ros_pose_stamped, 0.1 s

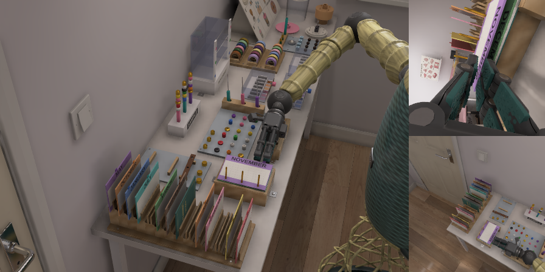R 500 -86 83, 9 97 -21, -3 -21 -98, 10. Base. Camera 425 1062 1091, 17 -75 -64, -97 -23 1
pose: {position: {x: 0.4996, y: -0.0863, z: 0.0834}, orientation: {x: -0.778, y: 0.041, z: -0.027, w: 0.627}}
gripper: {position: 0.0100}
base: {forward: 0.0000, left: 0.0000, turn_left: 0.000}

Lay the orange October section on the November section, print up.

pose: {position: {x: 0.4994, y: -0.0955, z: 0.1027}, orientation: {x: -0.792, y: 0.002, z: -0.027, w: 0.610}}
base: {forward: -0.0001, left: 0.0000, turn_left: 0.000}
